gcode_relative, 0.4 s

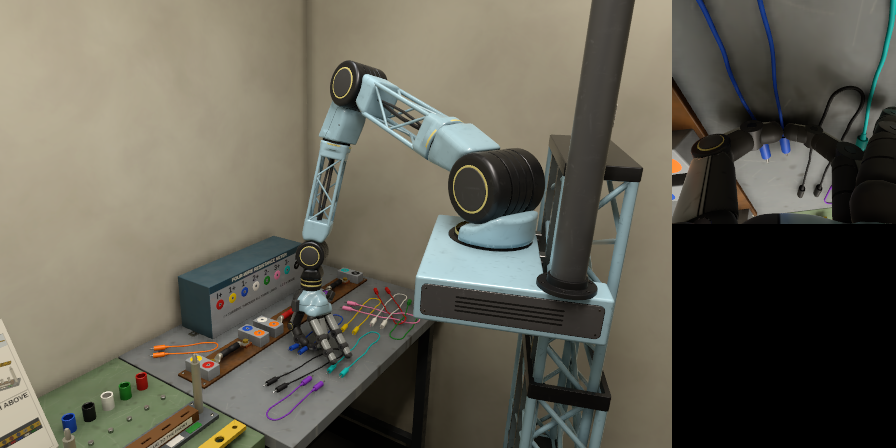R 520 -221 6, -1 16 -99, -90 43 8, 0, tips 0 -14 158, 30 123 158, 0 9 161, -30 123 158. Base. Camera 78 1042 832, 26 -91 -32, -96 -28 1

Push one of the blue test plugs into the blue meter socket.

G91 G1 X0.1 Y-0.1 Z24.5
M100 (thumb) 0.0 2.4 -1.9
M100 (index) 0.0 -4.9 3.9
M100 (middle) 0.0 -4.7 -2.5
M100 (ring) 0.0 -4.9 3.9
